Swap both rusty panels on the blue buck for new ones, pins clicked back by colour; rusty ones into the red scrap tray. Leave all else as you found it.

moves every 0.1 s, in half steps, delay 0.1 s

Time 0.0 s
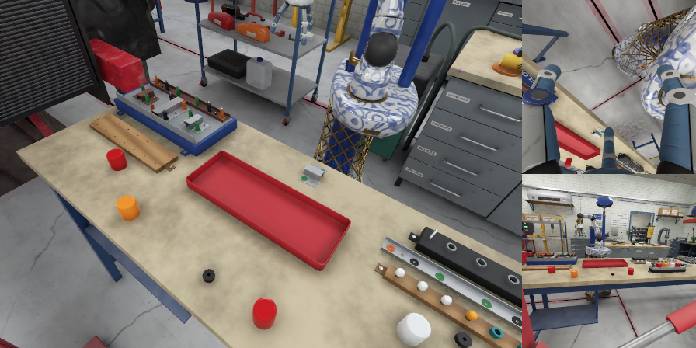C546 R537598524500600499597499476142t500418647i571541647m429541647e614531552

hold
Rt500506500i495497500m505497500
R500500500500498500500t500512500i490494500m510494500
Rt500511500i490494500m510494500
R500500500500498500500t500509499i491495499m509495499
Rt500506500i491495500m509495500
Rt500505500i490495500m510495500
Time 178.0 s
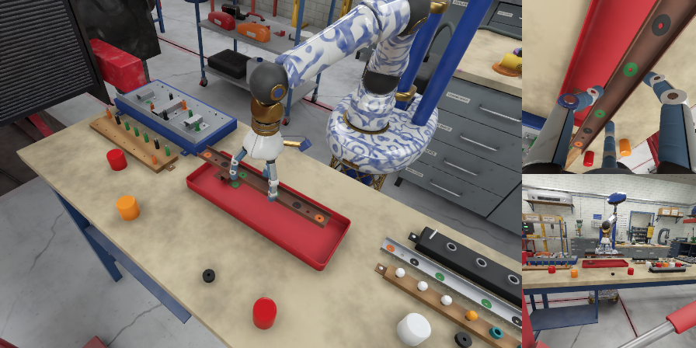C546 R510630374500600500442500419082t500482650i553533651m444534650e577546414

hold
hold
R501512496
R503530492
R505552487
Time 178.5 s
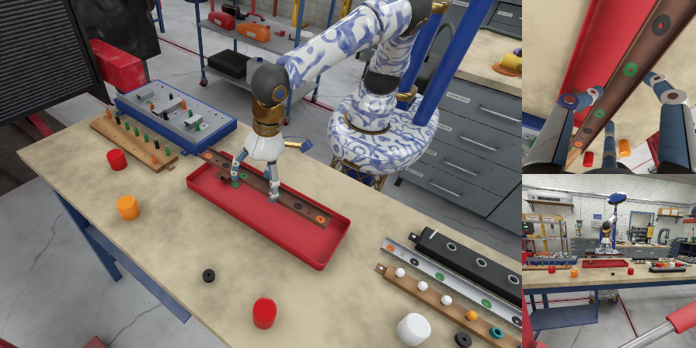C546 R511633373500600500442500419082t500482650i553533651m444534650e577547413

R506566483
R505568487
R502560494
R503548499
R500534500
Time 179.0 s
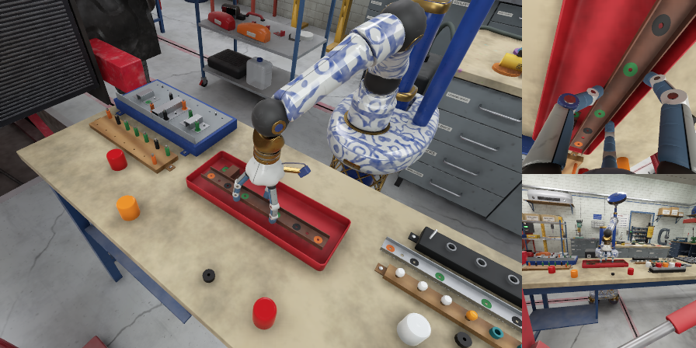C546 R512650370500600500442500419082t500482650i553533651m444534650e574554407

R500522500
R502516501
R502508501
hold
hold
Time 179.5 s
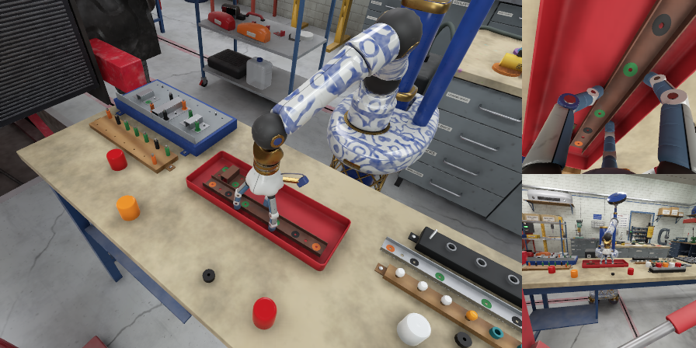C546 R512655370500600500442500419082t500482650i553533651m444534650e573555406

R500500500
R500502500
R500502500
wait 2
Rt500495499i500500501m500500501
Ri498499502m503498502
Rt500495499i497498502
Rt500495499i498498502m503497502
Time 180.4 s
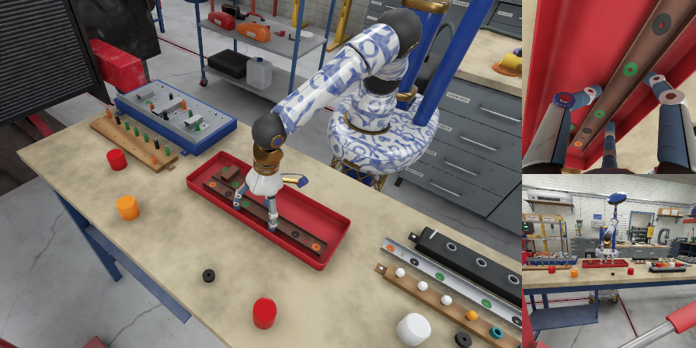C546 R512655370500600500442500419084t500478649i553533652m445534652e573555406

Rt500494499i502500501m500499501
Rt500492500i506502499m496501500
R500502500t500490501i511505497m492503498
Rt500490501i510505497m492505498
Rt500496499i510506496m490506496
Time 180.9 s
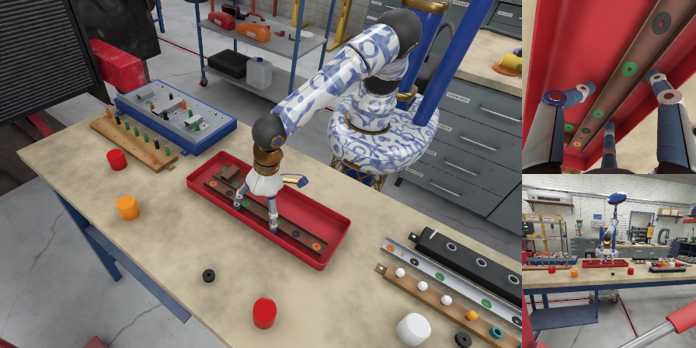C546 R512656370500600500442500419102t500465649i562537651m439536651e573555406

Rt500501499i507504497
Rt500503498m495502497
Rt500503499i503501498m497501498
R499496502t500506499i501500498m499500498
R499482502t500511500i496497499m504497499
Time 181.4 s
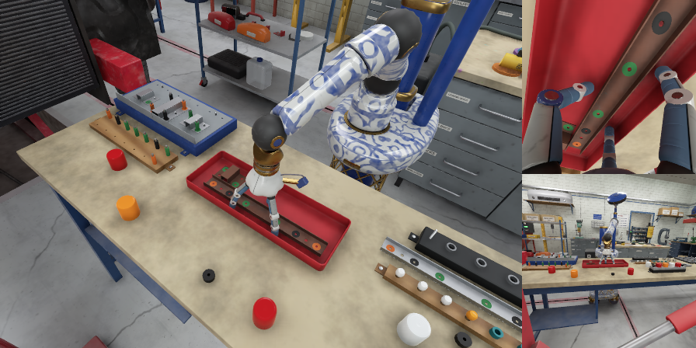C546 R512655370500600500442500419111t500468647i568540647m432540647e573555406

R500466500t500514500i491494500m509494500
R500454500500496500500t500507500i491494500m510494500e514484509
R500446500500492500500t500506500i491495500m509494500
R501440498500480500500i491495500m509495500
R500440500500468500500i491495500m509494500
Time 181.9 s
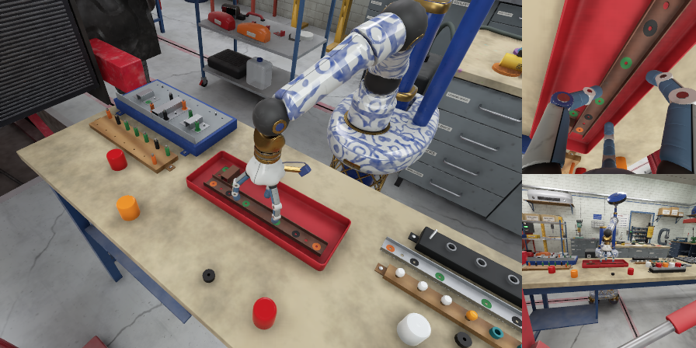C546 R512643370500600499448499415081t500482647i555532647m446531647e576550410

R503440499500462500500i491495500m509495500
R508444496500462500500i491495500m509495500
R525464488502462501500i491495500m510495500
R543484479503462499500i490494500m510494500
R556494473501462498500i490494500m510494500
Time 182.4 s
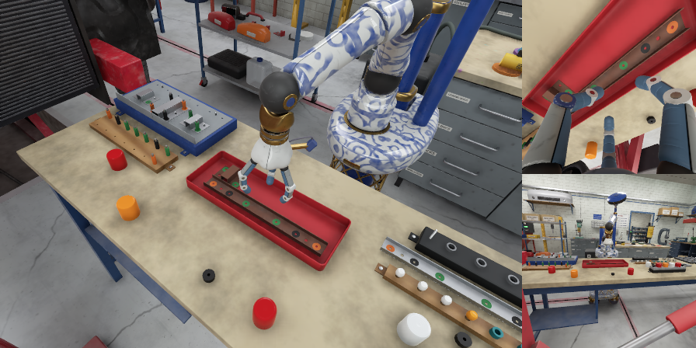C546 R517632368500600500481500402059t500483647i541524647m460523647e579545415

R561498472500460500500i490494500m510494500
R561500471500460500500i489494500m511494500
R561500472500462500500i489493499m511494499
R559500472501462498500i488493499m511493499e527492501
R561500472501460498500i489493500m511494500
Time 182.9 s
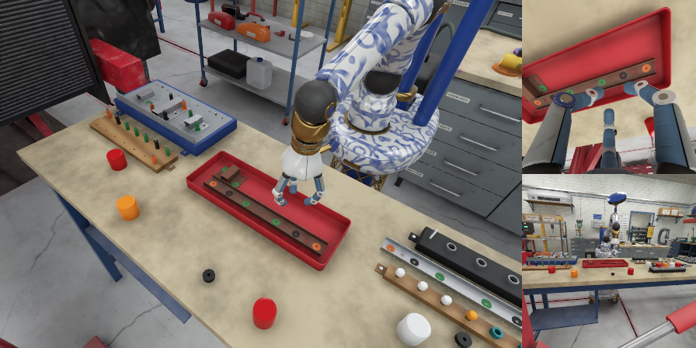C546 R533631361500600499517499401034t500483647i525514647m475514647e586541416

R561500472500462500500m507496500
R561500472500462500500t500504498i496498498m504498498
R561498472500462500500t500500499i498499500m502499500
R561500471500462500500t500502499i496498499m503498499
R561500472500462500500t500506497i490494496m509494496
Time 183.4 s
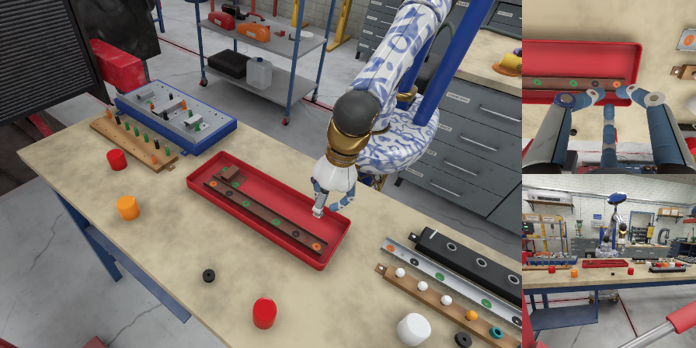C546 R549631353499600499550500414021t500484646i517510646m483510646e591540417

R561500472501460498500t500512494i483491491m516491491
R561500472501460498500t500496502i501501502m499501502
R559500472500462500500t500492504
R559498472500462500500m493504505
R561500472500460500500i503502501
